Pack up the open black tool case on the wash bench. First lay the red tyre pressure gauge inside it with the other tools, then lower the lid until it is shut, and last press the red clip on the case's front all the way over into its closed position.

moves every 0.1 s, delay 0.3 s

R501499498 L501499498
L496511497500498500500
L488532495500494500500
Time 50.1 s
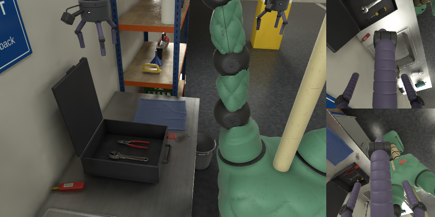C535 R618584522500600500599500485102e653536442 L451573433500600500599500484102e535527417

L481551494500490500500
L477562493500488500496
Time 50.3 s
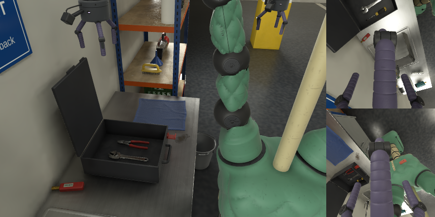C535 R618584522500600500599500485102e653536442 L451573433500600500599500485102e535527417

L476564493500488500500
L476565493500488501495
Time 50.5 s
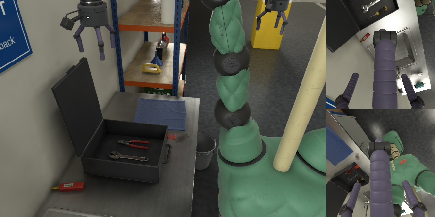C535 R618585522500600500599500485102e653536442 L448578433500600500599500488102e534527417

L476564493500488501500
L477565493500488501500
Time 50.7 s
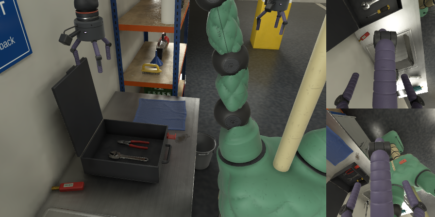C535 R618585522500600500599500485102e653536442 L444589432501600500600499495102e531528418

L476565493500488501497
L476565493500488501500
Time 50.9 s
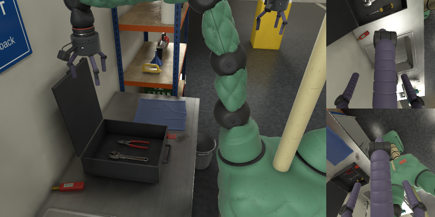C535 R617585522500600500599500485102e653536442 L440599431501600500600499501102e527529419

L476565493500488501500
L476564493501488501500
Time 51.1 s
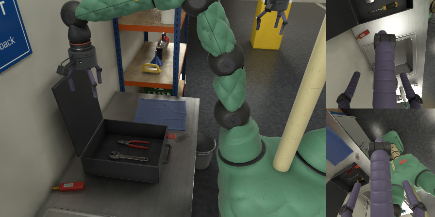C535 R618585522500600500599500485102e653536442 L436610430501600500600499508096e522531419

L476564493501488501500
L476564493500488501496
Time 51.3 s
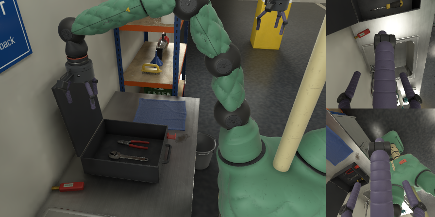C535 R618585522500600500599500485102e653536442 L432621429501600500599499515096e517534420

L475565493500488501500
L475565494500488501500
